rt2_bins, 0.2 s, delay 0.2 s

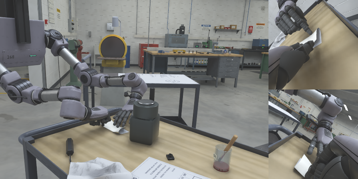R 603 79 856, -1 48 -88, 15 87 47, 0, tips 21 44 80, 20 48 125, 5 43 75, -11 40 66, -27 38 60. L 639 224 818, 11 -10 -99, -10 99 -11, 30, tips 56 -104 74, 30 -143 96, 5 -154 101, -20 -145 97, -44 -122 85. Base. Camera 1282 -643 1267, -56 80 -23, 81 58 3

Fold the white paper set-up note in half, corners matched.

0 128 128 124 128 128 128 255 128 128 128 128 128 128 128 128 128 128 128 128 128 128 128 128 128 128 128 128 128 185 128 128 128 128 128 128 128 128 128 128 128 128 128 128 128 128 128 128
